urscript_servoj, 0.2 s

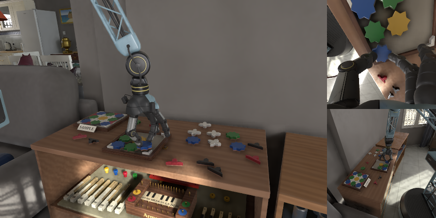R joints 21 47 -25 119 49 24 -42, 477 -371 61, 1 0 -100, 74 -67 1, 27, tips 0 -23 176, 30 97 176, 0 27 179, -30 95 176. Torso joints 510. Base. Camera -278 -477 422, 95 4 -31, 3 -100 -4
servoj([0.3659, 0.8244, -0.4357, 2.0708, 0.8552, 0.4253, -0.7388])
rq_move(210)
set_thumb([0.000, -0.023, 0.176])
set_index([0.030, 0.097, 0.176])
set_middle([0.000, 0.027, 0.179])
set_ring([-0.030, 0.095, 0.176])
set_torso([0.510])
set_base([0.000, 0.000, 0.0000])

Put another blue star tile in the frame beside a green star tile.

servoj([0.3818, 0.8261, -0.4184, 2.0757, 0.8719, 0.4001, -0.7513])
rq_move(235)
set_thumb([0.000, -0.013, 0.173])
set_middle([0.000, 0.012, 0.174])
set_base([0.000, 0.000, -0.0001])
